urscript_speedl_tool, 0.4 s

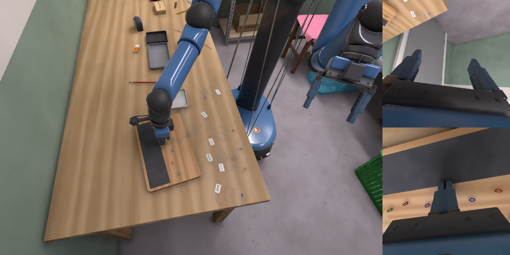R -118 709 380, -10 99 -9, -29 5 96, 3. L 351 416 312, -28 75 -60, 88 -6 -48, 94. Camera 739, 0 85 53, 100 0 0

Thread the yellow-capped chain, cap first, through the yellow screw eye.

speedl(in_tool([0.046, -0.002, -0.001, -0.01, 0.24, -0.02]), a=5) # right
rq_move(255) # right
speedl(in_tool([0.000, 0.000, 0.000, 0.00, 0.00, 0.00]), a=5) # left
rq_move(0) # left
